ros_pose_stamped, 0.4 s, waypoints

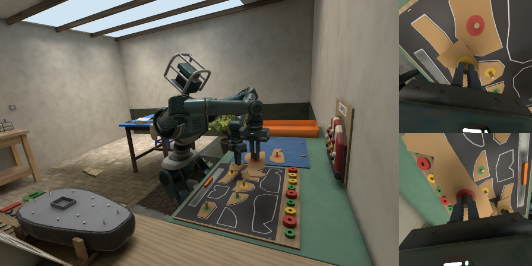R 526 -208 222, -1 0 -100, -100 -3 1, 10. L 366 -36 96, -1 0 -100, 86 -50 -1, 11. Base. Camera 807 -1002 559, -56 79 -25, 83 55 -10
right_pose: {position: {x: 0.5259, y: -0.2076, z: 0.2221}, orientation: {x: 0.717, y: -0.697, z: -0.003, w: 0.003}}
right_gripper: {position: 0.0105}
left_pose: {position: {x: 0.3662, y: -0.0363, z: 0.0962}, orientation: {x: -0.867, y: -0.498, z: 0.002, w: 0.002}}
left_gripper: {position: 0.0106}
base: {forward: 0.0000, left: 0.0000, turn_left: 0.000}

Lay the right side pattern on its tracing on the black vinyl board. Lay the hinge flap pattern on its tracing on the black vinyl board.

right_pose: {position: {x: 0.5254, y: -0.2078, z: 0.2225}, orientation: {x: 0.717, y: -0.697, z: -0.003, w: 0.003}}
right_gripper: {position: 0.0003}
left_pose: {position: {x: 0.3657, y: -0.0367, z: 0.0966}, orientation: {x: -0.867, y: -0.498, z: 0.002, w: 0.002}}
left_gripper: {position: 0.0004}
base: {forward: -0.0028, left: -0.0605, turn_left: -0.091}
